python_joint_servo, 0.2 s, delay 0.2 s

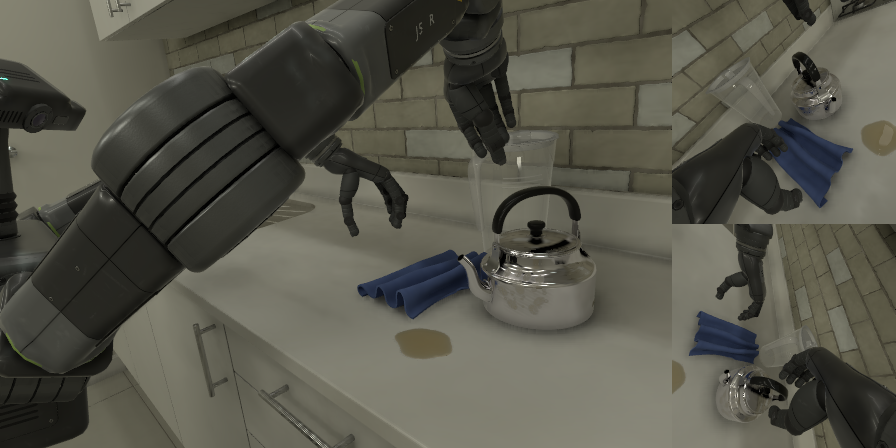R joints -17 127 47 67 130 -71 -50, 567 -423 251, 29 -22 -93, 66 75 3, 41, tips 15 20 124, 21 75 125, 4 76 126, -12 78 122, -28 80 109. L joints 120 -7 -85 60 -94 67 -137, 562 -204 120, -4 -12 -99, -85 52 -3, 57, tips 15 -11 125, 21 -83 126, 4 -84 125, -12 -84 122, -27 -86 109. Torso joints 165. Camera 65 -751 353, 58 76 -29, 77 -63 -12
right.servo_j([-0.294, 2.216, 0.813, 1.172, 2.267, -1.242, -0.867])
right.gripper.move(0.041)
right.move_thumb(0.015, 0.020, 0.124)
right.move_index(0.021, 0.075, 0.125)
right.move_middle(0.004, 0.076, 0.126)
right.move_ring(-0.012, 0.078, 0.122)
right.move_little(-0.028, 0.080, 0.109)
left.servo_j([2.099, -0.129, -1.477, 1.051, -1.646, 1.173, -2.393])
left.gripper.move(0.057)
left.move_thumb(0.015, -0.011, 0.125)
left.move_index(0.021, -0.083, 0.126)
left.move_middle(0.004, -0.084, 0.125)
left.move_ring(-0.012, -0.084, 0.122)
left.move_little(-0.027, -0.086, 0.109)
torso.move(0.165)

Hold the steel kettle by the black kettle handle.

right.servo_j([-0.435, 2.303, 0.900, 0.987, 2.351, -1.280, -1.136])
right.gripper.move(0.046)
right.move_thumb(0.015, 0.016, 0.124)
right.move_index(0.021, 0.078, 0.125)
right.move_middle(0.004, 0.077, 0.126)
left.servo_j([2.069, -0.253, -1.501, 0.786, -1.530, 1.076, -2.653])
left.gripper.move(0.058)
left.move_thumb(0.015, -0.010, 0.125)
left.move_index(0.021, -0.084, 0.126)
left.move_middle(0.004, -0.083, 0.125)
left.move_little(-0.027, -0.087, 0.109)
